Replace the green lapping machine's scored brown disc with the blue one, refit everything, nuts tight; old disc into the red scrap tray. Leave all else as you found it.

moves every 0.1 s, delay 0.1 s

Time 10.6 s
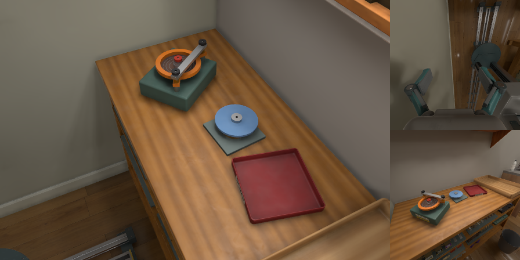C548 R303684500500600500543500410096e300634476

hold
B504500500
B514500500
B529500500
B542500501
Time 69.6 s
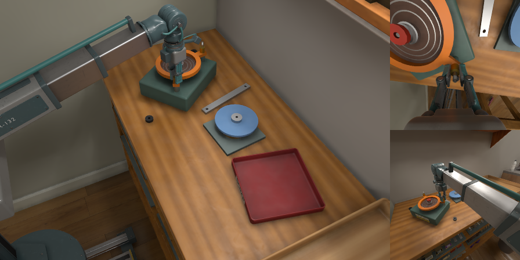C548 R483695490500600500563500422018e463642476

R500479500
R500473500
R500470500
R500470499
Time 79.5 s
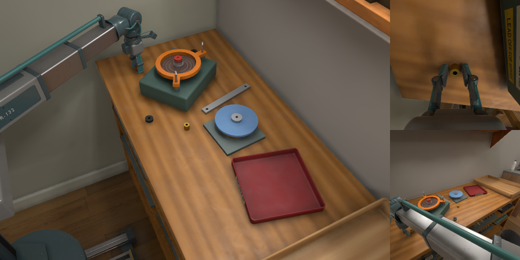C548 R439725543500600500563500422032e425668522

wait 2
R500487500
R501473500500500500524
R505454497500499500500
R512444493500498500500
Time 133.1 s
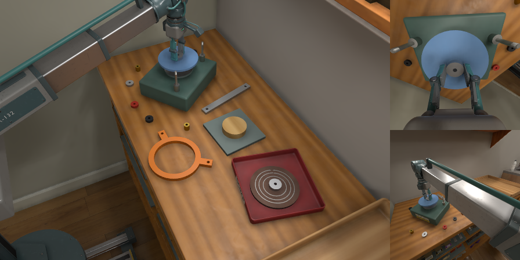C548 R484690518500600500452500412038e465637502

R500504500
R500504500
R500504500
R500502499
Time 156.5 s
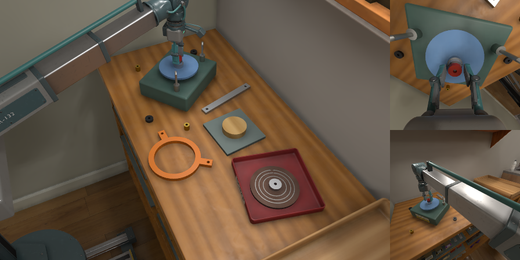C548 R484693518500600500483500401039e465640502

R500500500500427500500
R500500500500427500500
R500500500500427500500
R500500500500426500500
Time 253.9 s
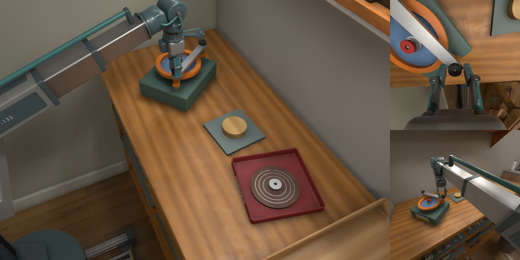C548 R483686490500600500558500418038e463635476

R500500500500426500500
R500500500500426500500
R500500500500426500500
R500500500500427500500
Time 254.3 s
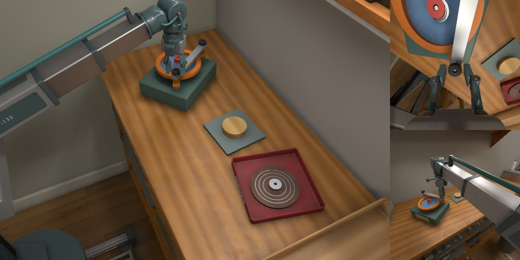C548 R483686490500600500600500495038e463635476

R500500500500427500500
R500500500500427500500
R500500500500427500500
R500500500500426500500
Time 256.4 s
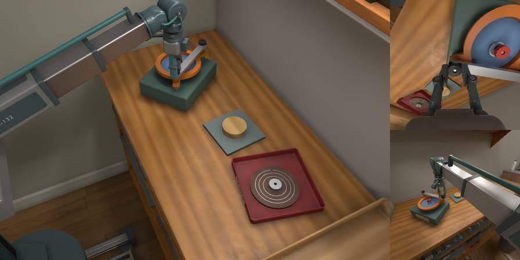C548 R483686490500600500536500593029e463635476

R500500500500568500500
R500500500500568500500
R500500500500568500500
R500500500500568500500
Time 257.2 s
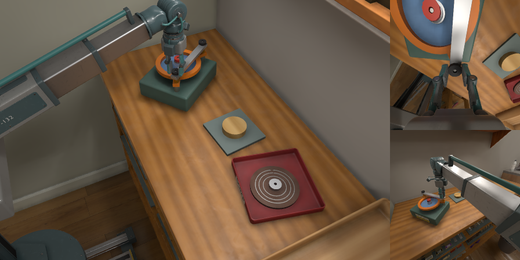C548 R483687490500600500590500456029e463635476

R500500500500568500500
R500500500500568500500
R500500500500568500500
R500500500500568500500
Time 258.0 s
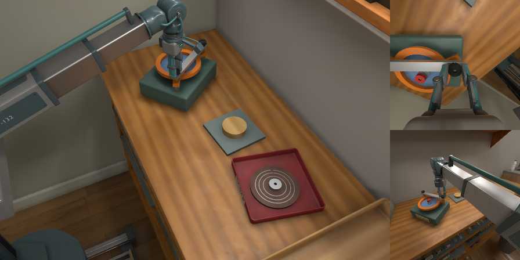C548 R483687490500600500448500415029e463635476

R500500500500555500500
R500500500500543500500
R500500500500534500500
R500500500500531500500
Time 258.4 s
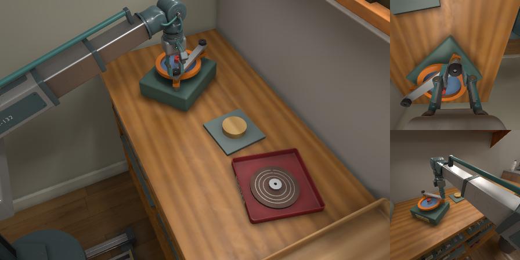C548 R483687490500600500405500468029e463635476

R500500500500531500500
R500500500500531500500
R500500500500531500500
R500500500500531500500
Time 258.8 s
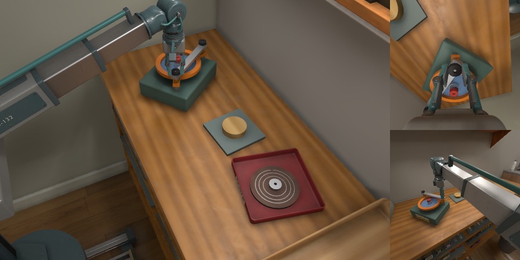C548 R483687490500600500400500505029e463635476

R500500500500531500500
R500500500500530500500
R500500500500525500500
R500500500500518500500
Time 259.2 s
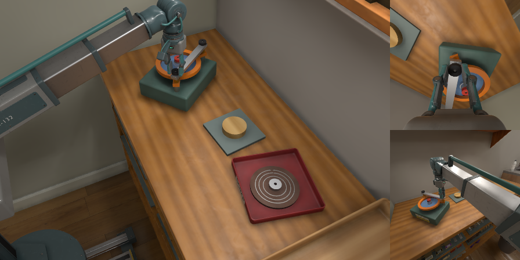C548 R483687490500600500407500536028e463635476

R500500500500513500500
R500500500500512500500
R500500500500511500500
R500500500500500500500
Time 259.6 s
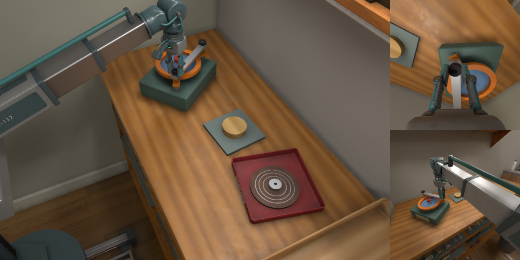C548 R483687490500600500413500550027e463635476

hold
hold
hold
hold
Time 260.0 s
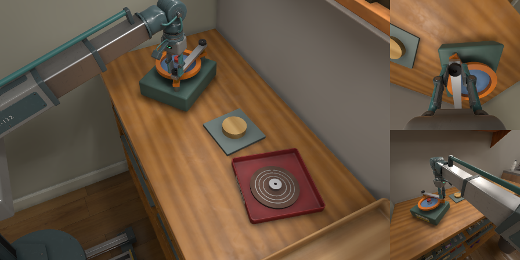C548 R483687490500600500413500550027e463635476

R500500500500498500514
hold
hold
hold
hold
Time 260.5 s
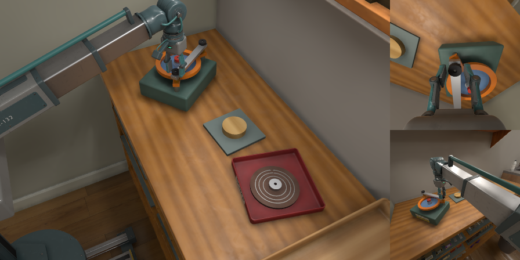C548 R483687490500600500413500549041e463635476

hold
R500490500
R499480498500499500540
R493471489500494500540
R485468476500487500540
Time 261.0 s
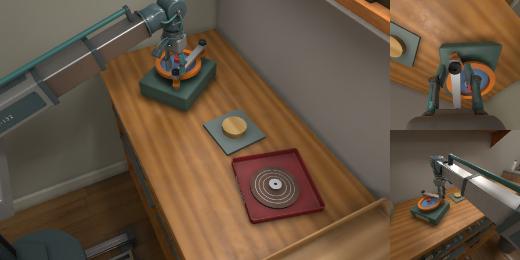C548 R483682489500600500412500547041e462630475

R475469460500477500540
R467472448500468500540
R462477440500462500530
R461482438500460500500
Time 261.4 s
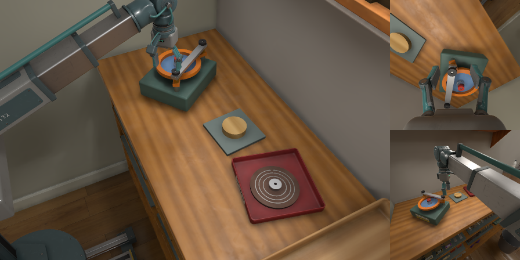C548 R476673478500600500403500525073e455623465

R462488439500460501500
R465494443499460501500
R472501455499460500500
R480506468499461500500
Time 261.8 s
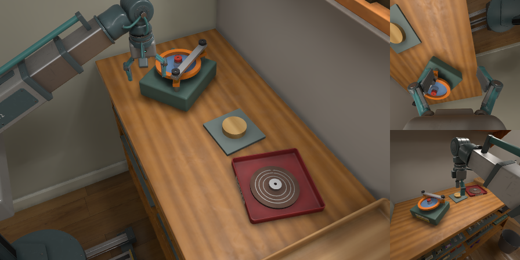C548 R462668456500600501403500477090e441620445

R489508483500467500500
R495507492500476501500
R499505497500487500500
R500502499499494500500
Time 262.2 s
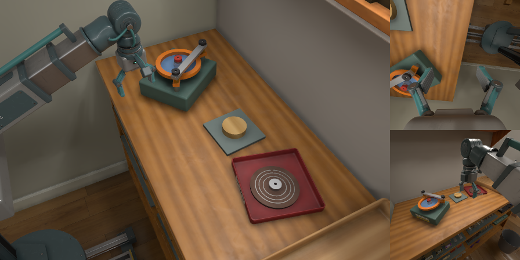C548 R456670448500600501420500440090e436622437

R500501500
hold
hold
hold
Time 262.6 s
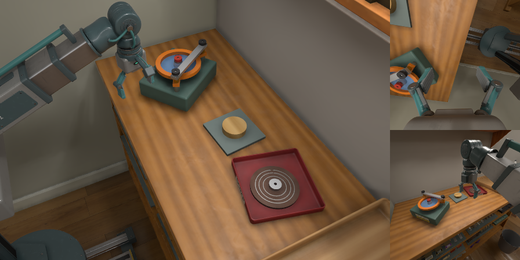C548 R456670448500600500424500435090e435623438

hold
hold
hold
hold
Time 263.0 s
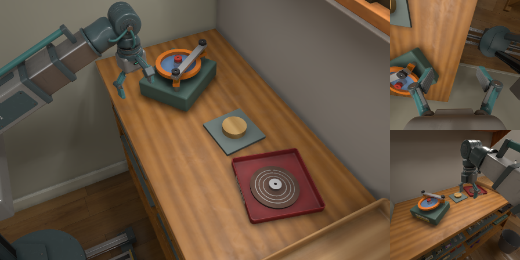C548 R456670448500600500424500435090e435623438

hold
hold
hold
hold
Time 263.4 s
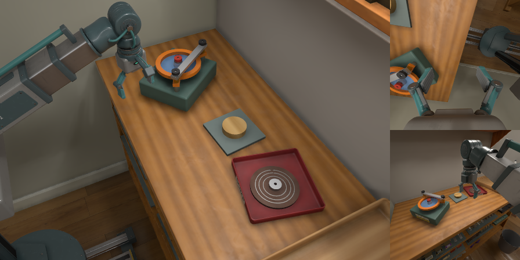C548 R456670448500600500424500435090e435623438

done
